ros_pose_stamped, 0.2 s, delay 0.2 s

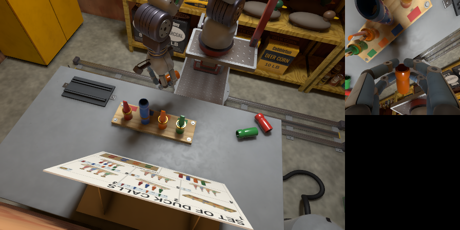R 697 -157 997, -10 9 -99, -60 -80 -1, 8, tips 19 -14 144, 18 10 143, -18 22 147, -18 -23 147. Camera 1188 -26 1583, -52 -8 -85, -26 96 6
pose: {position: {x: 0.6968, y: -0.1568, z: 0.9971}, orientation: {x: -0.946, y: 0.317, z: 0.063, w: 0.025}}
gripper: {position: 0.0080}
thumb: {thumb_x: 0.0187, thumb_y: -0.0138, thumb_z: 0.1439}
index: {index_x: 0.0184, index_y: 0.0102, index_z: 0.1428}
middle: {middle_x: -0.0184, middle_y: 0.0224, middle_z: 0.1466}
ring: {ring_x: -0.0184, ring_y: -0.0226, ring_z: 0.1465}

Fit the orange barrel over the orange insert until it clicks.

pose: {position: {x: 0.7138, y: -0.1512, z: 1.0273}, orientation: {x: -0.993, y: -0.086, z: 0.087, w: -0.008}}
gripper: {position: 0.0079}
thumb: {thumb_x: 0.0187, thumb_y: -0.0136, thumb_z: 0.1438}
index: {index_x: 0.0184, index_y: 0.0093, index_z: 0.1428}
middle: {middle_x: -0.0184, middle_y: 0.0095, middle_z: 0.1427}
ring: {ring_x: -0.0184, ring_y: -0.0104, ring_z: 0.1429}
